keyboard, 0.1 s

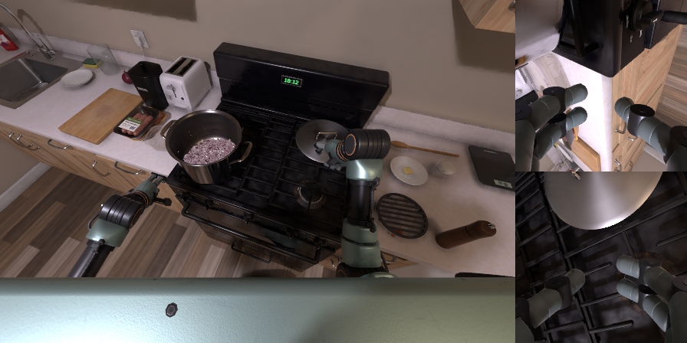R 228 534 402, -4 86 51, 73 37 -57, 28, tips 0 -23 145, 12 22 147, -12 22 146. L -359 625 340, -12 71 70, -36 62 -70, 24, tips 0 21 145, 12 -20 147, -12 -20 147. Base. Head 0 57. Camera 1641, 0 84 54, 100 0 0

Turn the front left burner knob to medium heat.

L> d3 f9 s5 i2 e5 j3
